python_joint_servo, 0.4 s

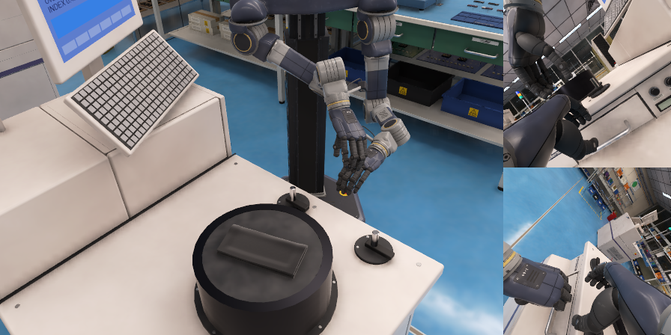R joints -63 65 53 84 -46 -81 -35, 563 37 935, 14 -18 -97, 87 49 3, 65, tips 15 7 124, 21 87 126, 4 86 126, -12 87 122, -27 89 109. L joints 20 12 -23 92 64 -51 -57, 545 43 817, 42 -47 -78, -55 55 -63, 33, tips 15 -23 125, 21 -71 125, 4 -71 125, -12 -71 122, -28 -73 109. Torso joints 495. Camera 1490 -171 1636, -79 -4 -61, 1 100 -8
right.servo_j([-1.098, 1.135, 0.918, 1.462, -0.795, -1.408, -0.606])
right.gripper.move(0.065)
right.move_thumb(0.015, 0.007, 0.124)
right.move_index(0.021, 0.087, 0.126)
right.move_middle(0.004, 0.086, 0.126)
right.move_ring(-0.012, 0.087, 0.122)
right.move_little(-0.027, 0.089, 0.109)
left.servo_j([0.346, 0.209, -0.399, 1.614, 1.110, -0.885, -1.002])
left.gripper.move(0.033)
left.move_thumb(0.015, -0.023, 0.125)
left.move_index(0.021, -0.071, 0.125)
left.move_middle(0.004, -0.071, 0.125)
left.move_ring(-0.012, -0.071, 0.122)
left.move_little(-0.028, -0.073, 0.109)
torso.move(0.495)

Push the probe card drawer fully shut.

finish()
